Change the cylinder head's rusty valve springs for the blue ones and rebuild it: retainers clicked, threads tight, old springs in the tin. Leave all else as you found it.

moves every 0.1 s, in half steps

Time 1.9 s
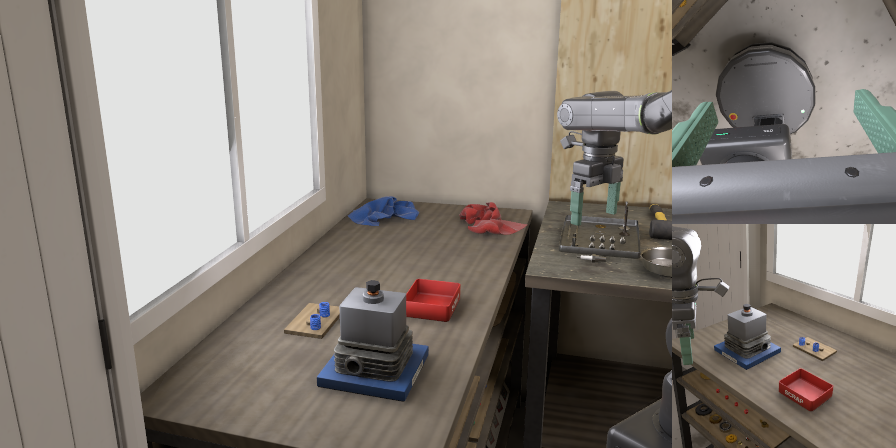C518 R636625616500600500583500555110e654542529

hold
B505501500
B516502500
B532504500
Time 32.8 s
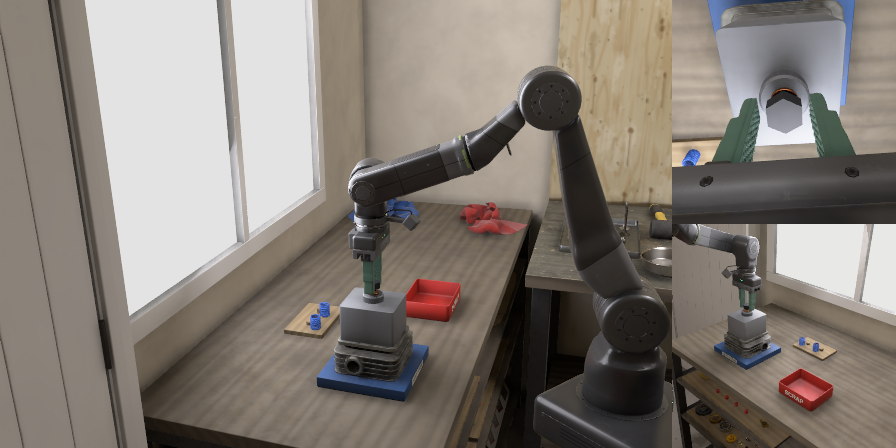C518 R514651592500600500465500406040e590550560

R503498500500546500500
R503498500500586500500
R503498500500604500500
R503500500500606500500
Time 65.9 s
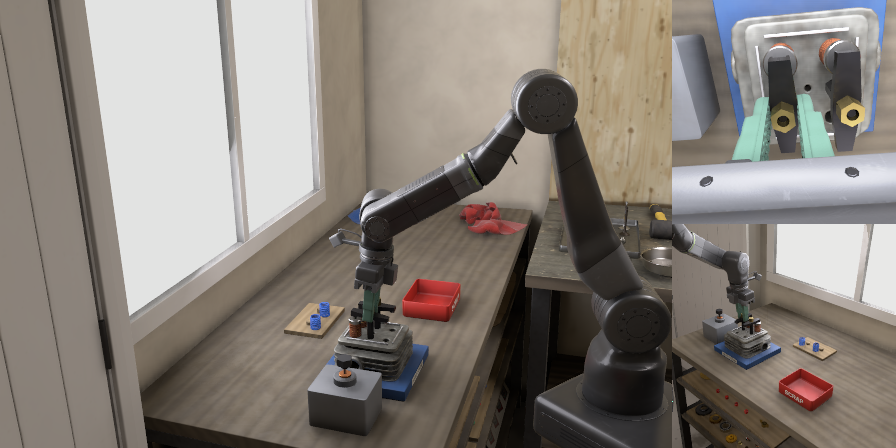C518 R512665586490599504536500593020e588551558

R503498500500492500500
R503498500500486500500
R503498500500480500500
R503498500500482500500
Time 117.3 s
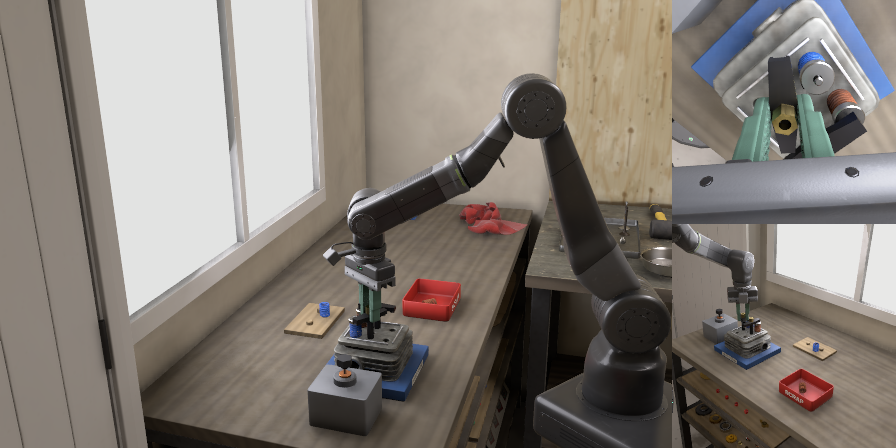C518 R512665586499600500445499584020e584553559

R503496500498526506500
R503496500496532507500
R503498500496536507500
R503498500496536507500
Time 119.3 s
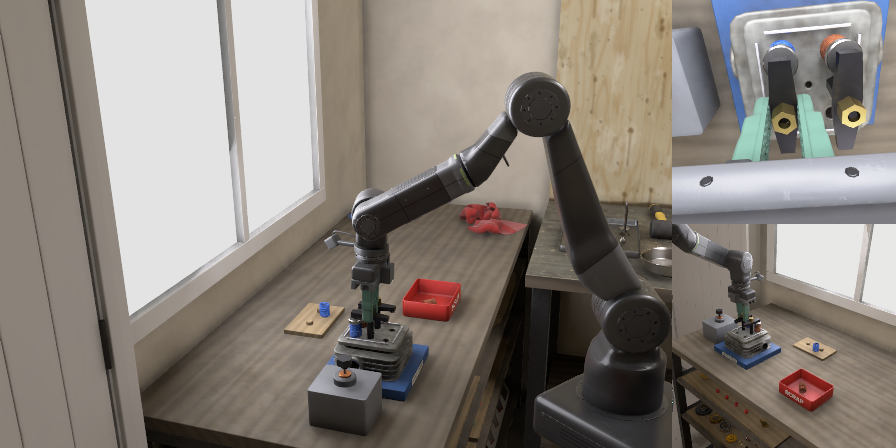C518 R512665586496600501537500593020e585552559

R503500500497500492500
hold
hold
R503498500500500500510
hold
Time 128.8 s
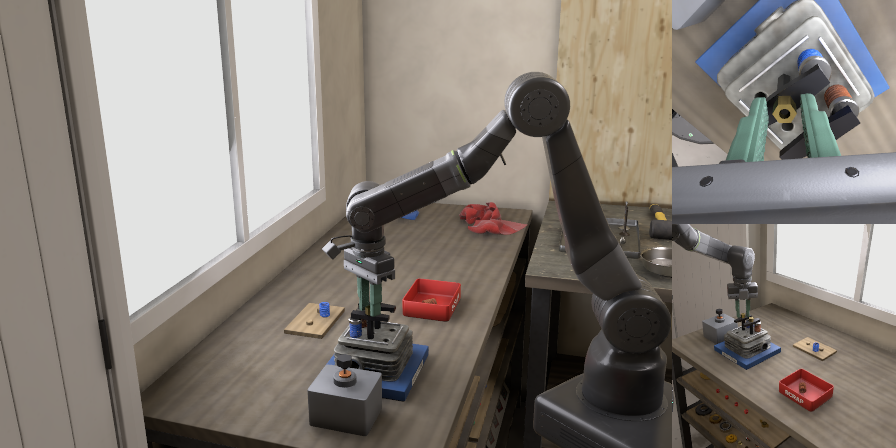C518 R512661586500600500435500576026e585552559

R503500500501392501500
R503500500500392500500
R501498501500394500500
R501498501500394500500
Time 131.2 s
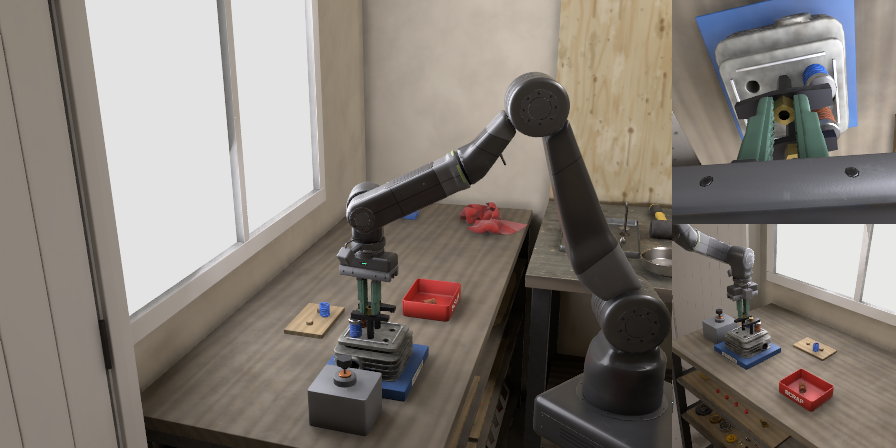C518 R512662586500600500417500555015e585552559

R503498500500606500500
R503498500500606500500
R503498500500606500500
R503498500500606500500
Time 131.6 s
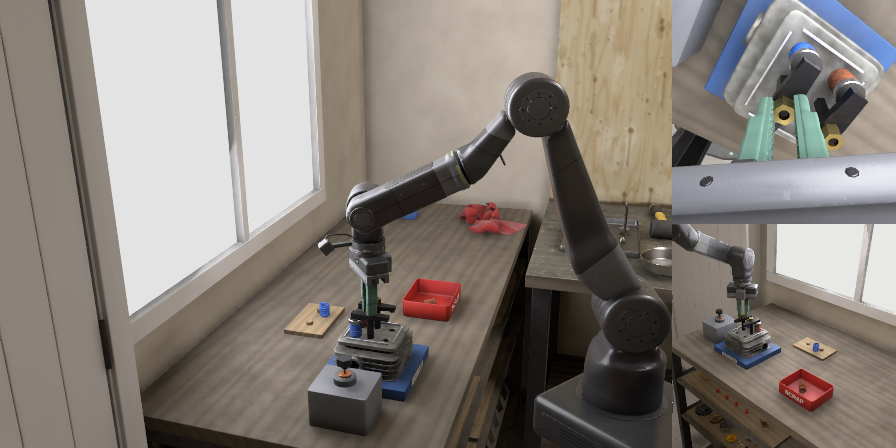C518 R512662586500600500481500598015e585552559

R504498498500606500500
R504498498500606500500
R504498498500606500500
R504498498500606500500
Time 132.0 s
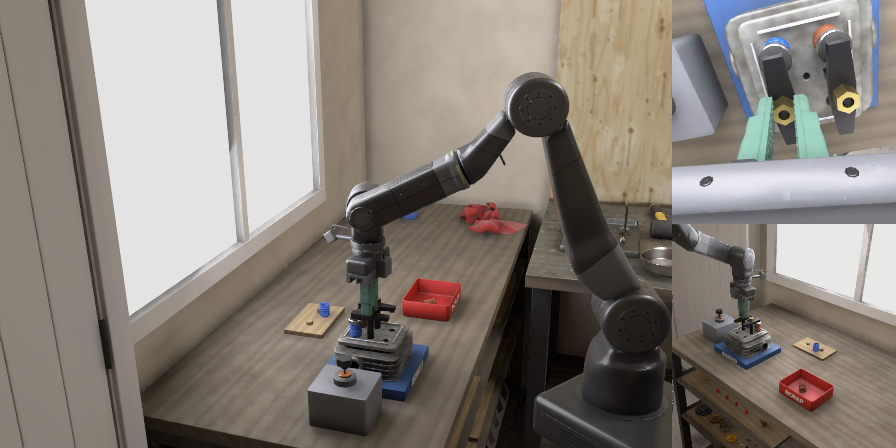C518 R512662586500600500557500582015e585552559

R504498498500606500500
R504498498500606500500
R504498498500606500500
R504498498500606500500
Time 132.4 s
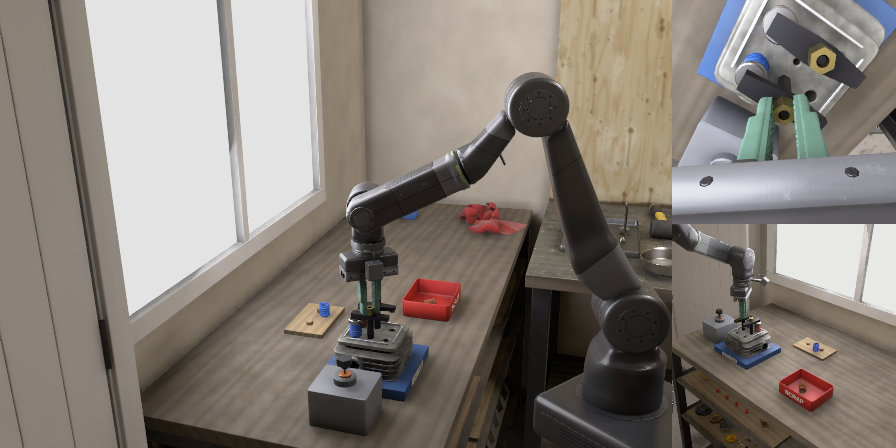C518 R512662586500600500599500517015e585552559

R504498498500606500500
R504498498500606500500
R503498497500604500500
R501498499500586500500
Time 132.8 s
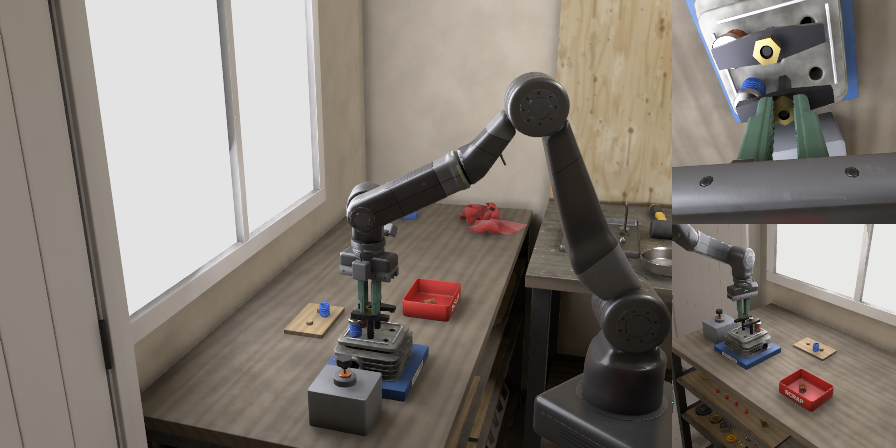C518 R512662586500600500582500442015e585552559

R501498499500566500500
R501498499500558500500
R501498499500552500500
R501498499500532500500
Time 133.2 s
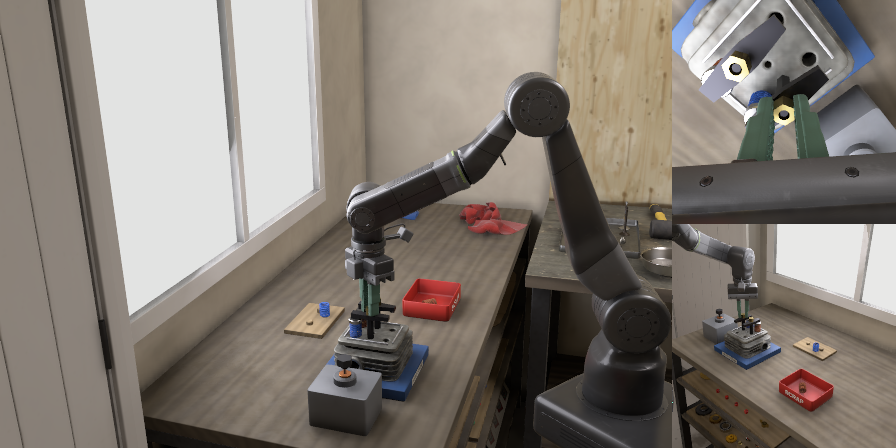C518 R512662586500600500548500412015e585552559

hold
R501498499500504500500
hold
hold
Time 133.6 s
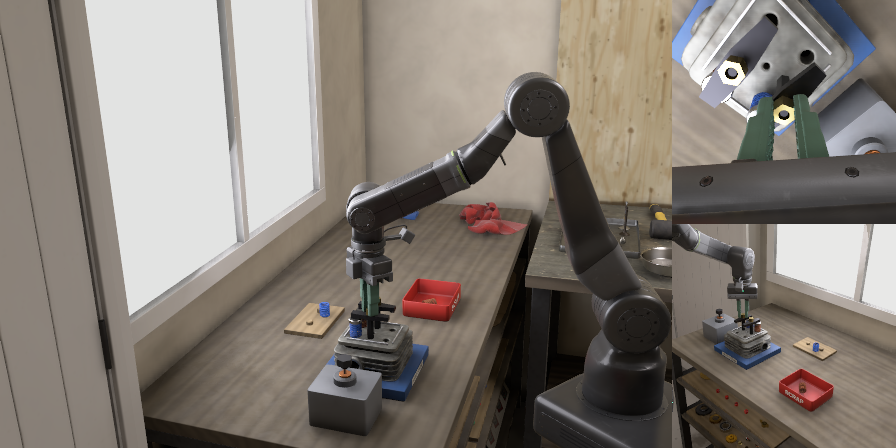C518 R512662586500600500544500410015e585552559

R501498499500502500511
hold
hold
hold
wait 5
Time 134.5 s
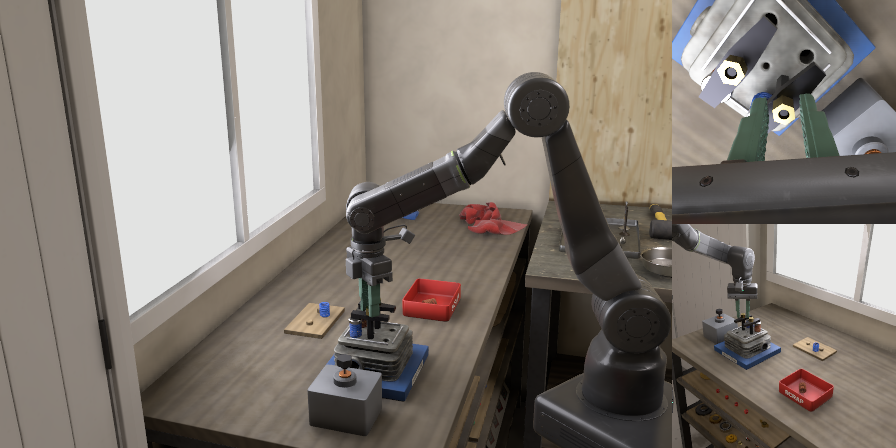C518 R512662586500600500543500410026e585552559

R503498500
R503496500
R503486500
R504476501
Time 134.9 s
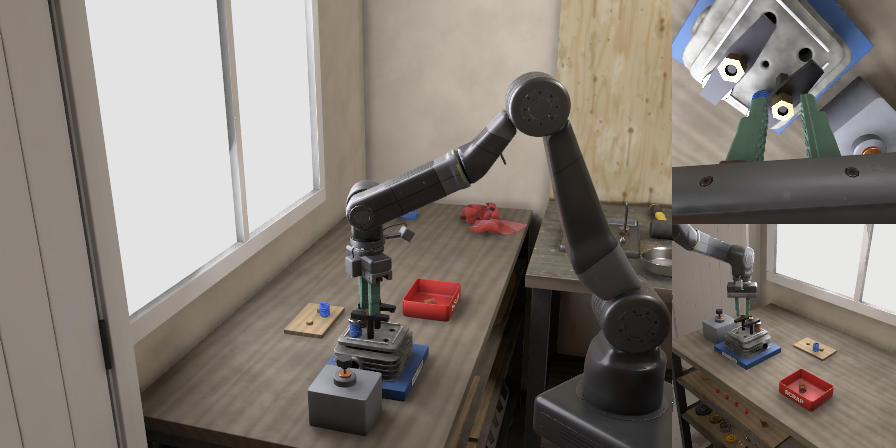C518 R512660586500600500543500410026e585552559

R506468508501496501500
R508468515500492500500
R513480528500484500500
R517492542500478500500
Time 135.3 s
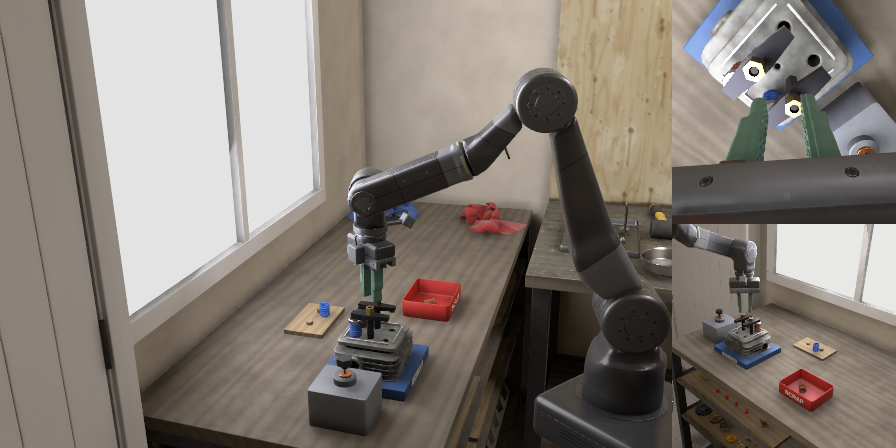C518 R514655591500600500551500414026e588551559

R518500543500478500500
R516506536500482500500
R513516522500488500500
R506526511
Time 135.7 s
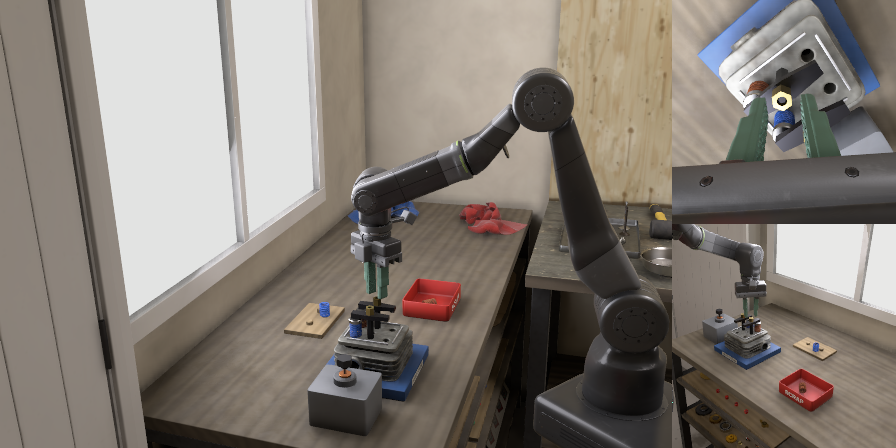C518 R517657597500600500561500420026e588551562

R503526503
R503522500
R503512500
hold
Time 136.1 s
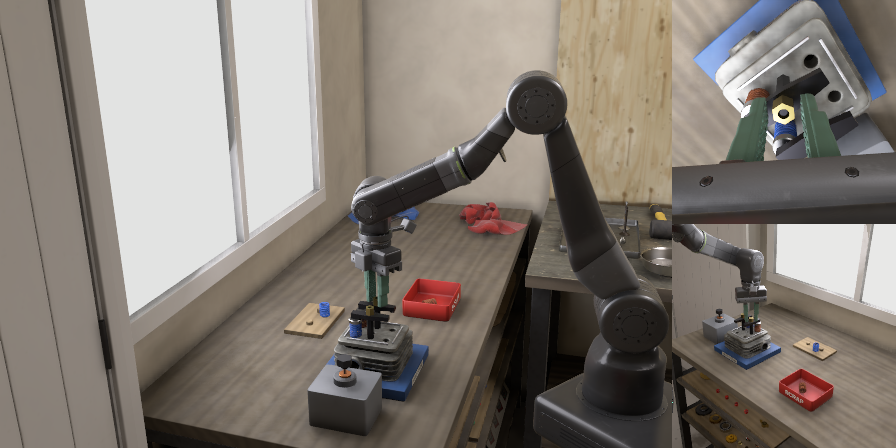C518 R517662597500600500560500420026e586552563

hold
R503498500500500500474
hold
hold
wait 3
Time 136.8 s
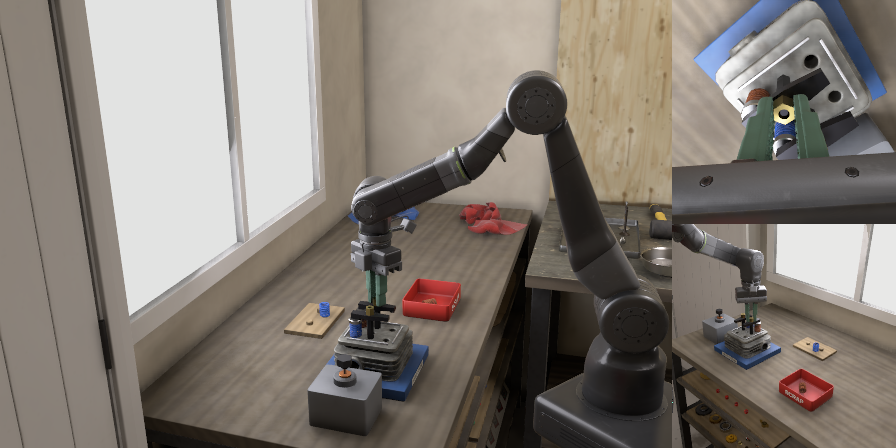C518 R517662598500600500561500420015e586552563

hold
hold
R503498500500454500500
R503498500500410500500
R503498500500394500500
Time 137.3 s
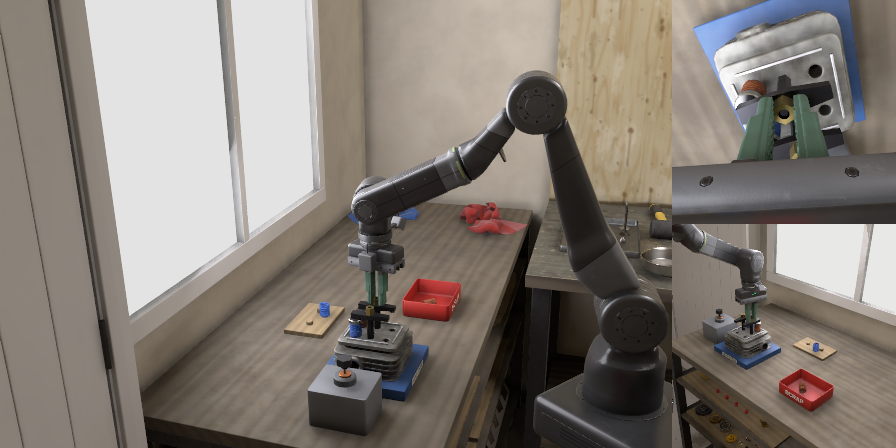C518 R517662598500600500583500444015e586552563

R503498500500394500500
R503498500500392500500
R503498500500392500500
R503498500500394500500
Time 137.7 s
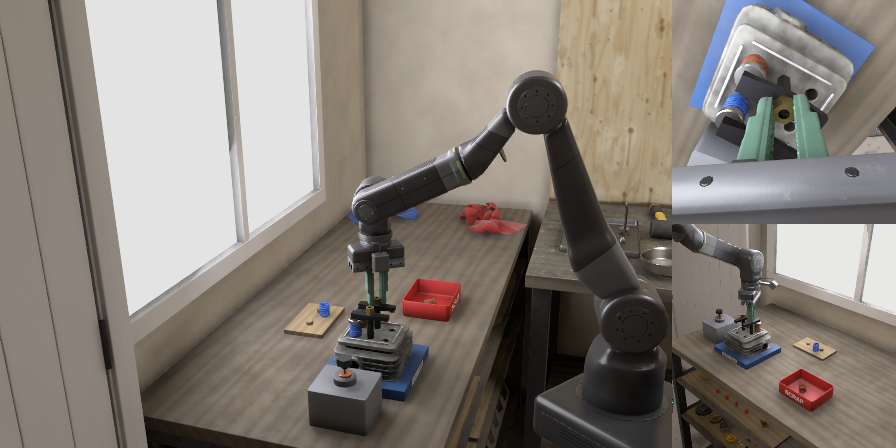C518 R516662598500600501595500531015e586552563

R503498500500394500500
R503498500500392500500
R503498500500392500500
R503498500500392500500
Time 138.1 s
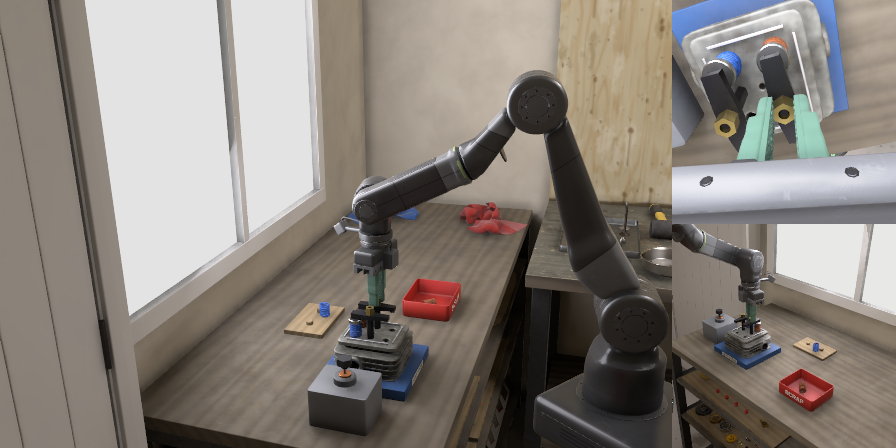C518 R516662598500600500544500590015e586552563

R503498500500394500500
R503498500500394500500
R503498500500392500500
R503498500500392500500
